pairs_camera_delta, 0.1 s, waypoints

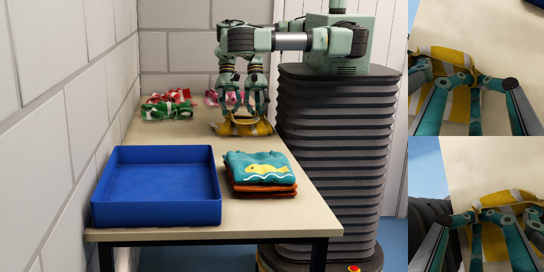R 205 -88 1588, 5 99 -11, -76 11 64, 7, tips 0 -9 145, 9 7 144, -10 8 143. L 89 -90 1591, 1 99 -11, -64 -8 -76, 7, tips 0 12 143, 11 -6 143, -7 -6 142. Base. Camera 506, 1 -95 -31

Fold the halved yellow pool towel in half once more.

R: position x=-2 y=-8 z=+36 rotation rx=-14.2 ry=+0.1 rz=-2.0 grip=+23 thumb thumb_x=+0 thumb_y=+29 thumb_z=-22 index index_x=-31 index_y=-20 index_z=-30 middle middle_x=+32 middle_y=-21 middle_z=-29 | L: position x=-5 y=-9 z=+36 rotation rx=-14.3 ry=+0.3 rz=+0.2 grip=+18 thumb thumb_x=+0 thumb_y=-25 thumb_z=-18 index index_x=-31 index_y=+18 index_z=-28 middle middle_x=+29 middle_y=+18 middle_z=-28 | base forward=+0 left=+0 turn_left=+0.0
